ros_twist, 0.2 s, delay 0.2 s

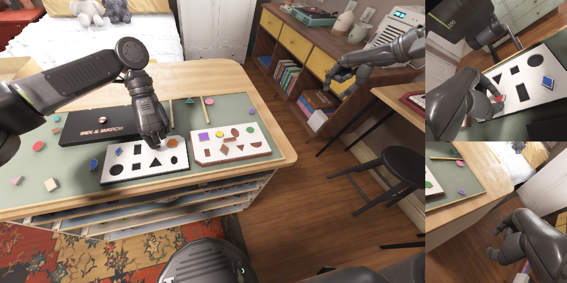R 468 -469 144, 0 0 -100, 91 42 0, 16, tips 15 25 124, 15 69 126, 6 43 74, -10 40 66, -21 39 60. L 459 75 37, -1 0 -100, 98 19 -1, 2, tips 15 -36 124, 16 -59 126, 7 -45 63, -10 -43 56, -22 -42 51. Base. Camera 153 -20 417, 58 -16 -80, -22 -98 3

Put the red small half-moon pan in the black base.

right_twist: {linear: {x: 0.000, y: 0.000, z: 0.000}, angular: {x: 0.00, y: 0.00, z: 0.00}}
right_gripper: {position: 0.016}
right_thumb: {thumb_x: 0.000, thumb_y: 0.000, thumb_z: 0.000}
right_index: {index_x: 0.000, index_y: 0.000, index_z: 0.000}
right_middle: {middle_x: 0.000, middle_y: 0.000, middle_z: 0.000}
right_ring: {ring_x: 0.000, ring_y: 0.000, ring_z: 0.000}
right_little: {little_x: 0.000, little_y: 0.000, little_z: 0.000}
left_twist: {linear: {x: 0.000, y: 0.000, z: 0.000}, angular: {x: 0.00, y: 0.00, z: 0.00}}
left_gripper: {position: 0.004}
left_thumb: {thumb_x: 0.000, thumb_y: 0.014, thumb_z: 0.003}
left_index: {index_x: 0.000, index_y: -0.013, index_z: 0.003}
left_middle: {middle_x: 0.000, middle_y: 0.000, middle_z: 0.000}
left_ring: {ring_x: 0.000, ring_y: 0.000, ring_z: 0.000}
left_little: {little_x: 0.000, little_y: 0.000, little_z: 0.000}
cmd_vel: {linear: {x: 0.000, y: 0.000}, angular: {z: 0.00}}
